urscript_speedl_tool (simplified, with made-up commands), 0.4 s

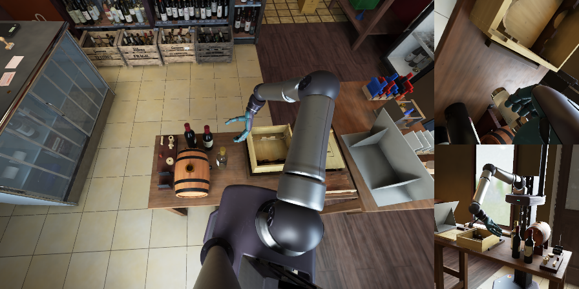R 75 788 458, -89 38 -26, 45 65 -61, 78, tips 15 0 124, 21 94 126, 4 94 125, -13 94 122, -28 95 107. Base. Camera 940, 0 90 43, 100 0 0

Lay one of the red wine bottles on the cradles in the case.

speedl(in_tool([0.024, 0.001, 0.076, 0.08, -0.02, 0.73]), a=5)
rq_move(47)
set_thumb([0.000, 0.000, 0.000])
set_index([0.000, 0.000, 0.000])
set_middle([0.000, 0.000, 0.000])
set_ring([0.000, 0.000, 0.000])
set_little([0.000, 0.000, 0.000])
set_base([0.000, 0.000, 0.000])
